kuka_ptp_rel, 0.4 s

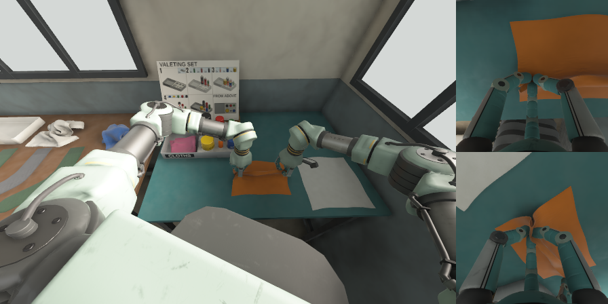R joints 82 15 -107 75 -117 82 78, 552 -65 50, 1 0 -100, -78 63 -1, 4, tips 0 -11 147, 6 4 144, -10 4 147. L joints 76 30 -98 100 -133 92 6, 475 125 50, 0 0 -100, 77 -63 0, 5, tips 0 11 147, 11 -3 147, -8 -4 145. Torso joints 441. Base. Head 22 50. Camera 99 30 652, 59 24 -77, 38 -93 0

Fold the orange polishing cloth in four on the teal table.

R: PTP_REL {A1 2.65, A2 0.09, A3 0.54, A4 0.76, A5 1.26, A6 2.23, A7 -0.97}
R: GRIP(0.0)
L: PTP_REL {A1 2.94, A2 0.56, A3 0.65, A4 1.26, A5 1.89, A6 2.18, A7 -0.97}
L: GRIP(0.0)
